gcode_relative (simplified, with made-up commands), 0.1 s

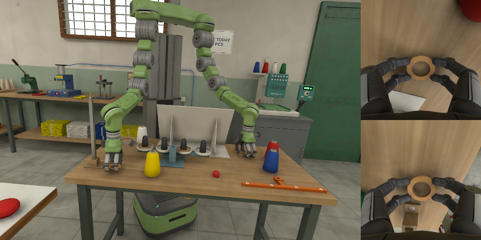R 413 -458 6, 0 0 -100, 93 -37 -1, 39, tips 18 -27 132, 18 28 130, -18 29 130, -18 -28 130. L 535 234 0, 0 1 -100, 98 -21 0, 40, tips 19 28 131, 18 -28 130, -18 -28 130, -18 28 131. Base. Camera 1230 -596 452, -84 48 -25, 48 88 6

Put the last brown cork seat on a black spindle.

T1 G91 G1 X1.3 Y3.8 Z12.3 A-0.1 B0.0 C3.3 S24.0
T2 G91 G1 X0.6 Y-0.3 Z1.7 A0.0 B0.0 C0.0 S24.8
